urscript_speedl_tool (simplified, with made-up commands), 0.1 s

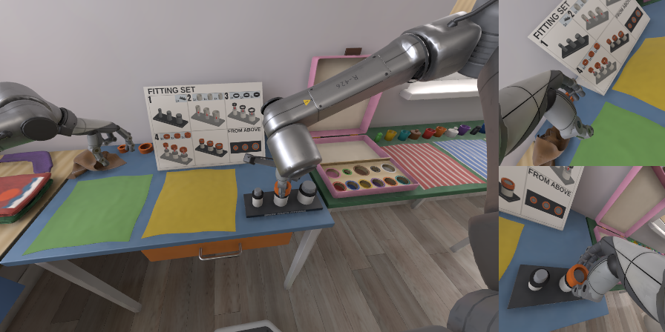R 101 405 360, -1 100 -1, 36 1 93, 40, tips 14 22 134, 26 78 135, 7 77 135, -11 46 60. L -420 367 461, 0 100 0, -38 0 -93, 67, tips 12 -10 134, 26 -93 136, 7 -93 135, -11 -44 71. Base. Head -8 42. Camera 1250, 0 67 74, 100 0 0

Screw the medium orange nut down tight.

right: speedl(in_tool([0.009, -0.009, 0.009, 0.02, 0.02, 1.85]), a=5)
right: rq_move(193)
right: set_thumb([0.000, 0.000, 0.000])
right: set_index([0.000, 0.000, 0.000])
right: set_middle([0.000, 0.000, 0.000])
right: set_ring([0.000, 0.000, 0.000])
left: speedl(in_tool([0.000, 0.000, 0.000, 0.00, 0.00, 0.00]), a=5)
left: rq_move(91)
left: set_thumb([0.000, 0.000, 0.000])
left: set_index([0.000, 0.000, 0.000])
left: set_middle([0.000, 0.000, 0.000])
left: set_ring([0.000, 0.000, 0.000])
set_base([0.000, 0.000, 0.00])
set_head([0.00, 0.00])
